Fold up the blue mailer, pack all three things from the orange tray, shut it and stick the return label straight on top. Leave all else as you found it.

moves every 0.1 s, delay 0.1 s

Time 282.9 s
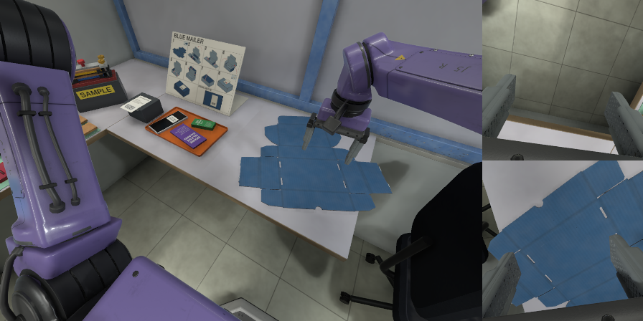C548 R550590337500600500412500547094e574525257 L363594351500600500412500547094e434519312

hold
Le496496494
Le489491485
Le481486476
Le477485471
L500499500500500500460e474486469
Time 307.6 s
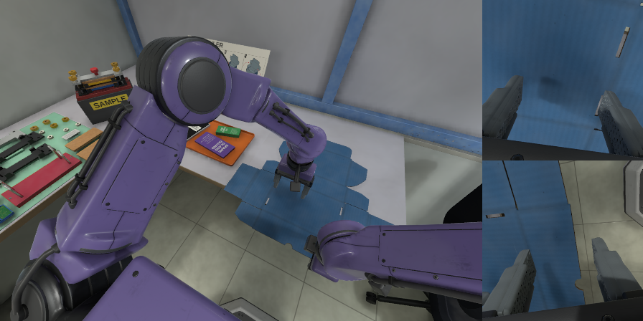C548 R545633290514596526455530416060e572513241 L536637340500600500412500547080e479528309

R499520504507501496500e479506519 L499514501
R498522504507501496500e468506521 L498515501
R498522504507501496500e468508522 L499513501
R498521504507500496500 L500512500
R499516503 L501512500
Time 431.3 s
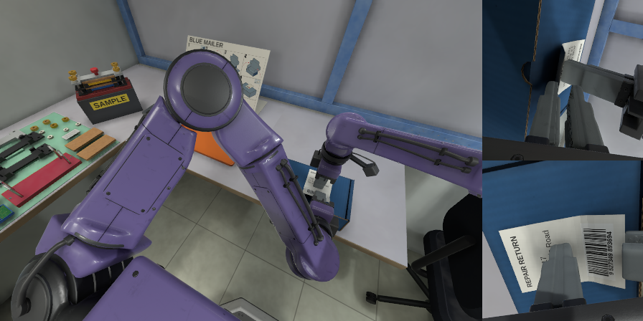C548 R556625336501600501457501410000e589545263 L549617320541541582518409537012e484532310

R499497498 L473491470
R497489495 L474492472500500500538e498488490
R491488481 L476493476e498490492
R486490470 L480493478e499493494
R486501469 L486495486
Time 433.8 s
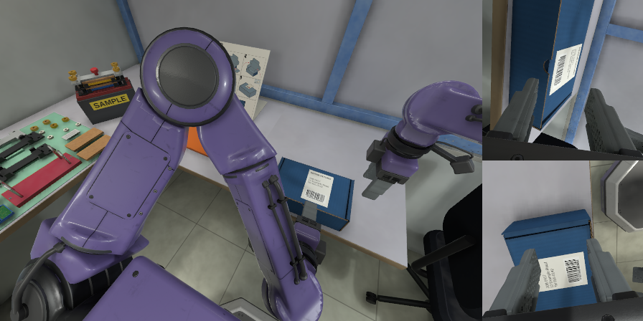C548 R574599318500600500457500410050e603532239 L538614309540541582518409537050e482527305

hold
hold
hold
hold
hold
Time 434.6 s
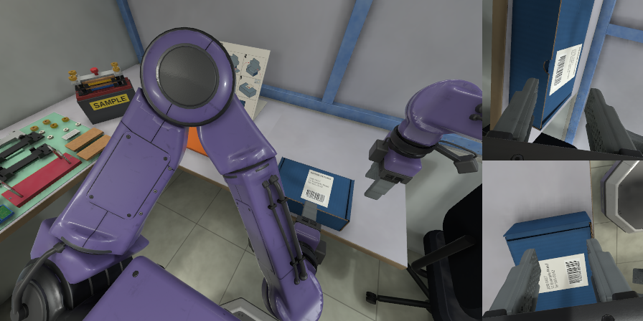C548 R575599318500600500457500410050e603532239 L538614309540541582517409537050e483527305

done
